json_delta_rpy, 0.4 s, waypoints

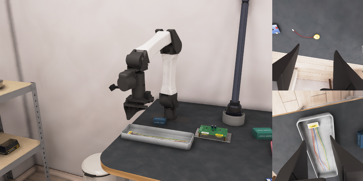R 298 -410 98, -5 1 -100, -100 -2 5, 52. L 399 294 124, 11 2 -99, -2 100 2, 75. Camera 1215 23 530, -87 -38 -30, -39 92 -3

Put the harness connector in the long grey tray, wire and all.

{"done": true}
